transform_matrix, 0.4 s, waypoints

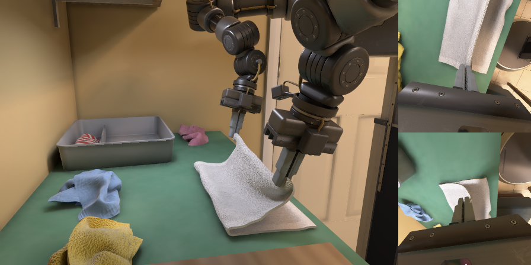R 386 -108 100, 26 20 -94, -96 1 -26, 2. L 392 222 99, 20 -23 -95, -98 -5 -20, 3. Base. Camera 617 674 301, -16 -96 -24, -99 16 0
right matrix: 0.040 -0.965 0.260 0.386 -0.979 0.014 0.201 -0.108 -0.198 -0.262 -0.945 0.100; gripper: 0.002
left matrix: 0.003 -0.979 0.205 0.392 -0.971 -0.052 -0.232 0.222 0.238 -0.198 -0.951 0.099; gripper: 0.003
base: 0.000 0.000 0.000

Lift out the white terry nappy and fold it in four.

right matrix: 0.041 -0.958 0.285 0.359 -0.987 0.007 0.163 -0.108 -0.159 -0.288 -0.945 0.063
left matrix: 0.002 -0.979 0.202 0.366 -0.971 -0.050 -0.232 0.221 0.238 -0.196 -0.951 0.062; gripper: 0.005
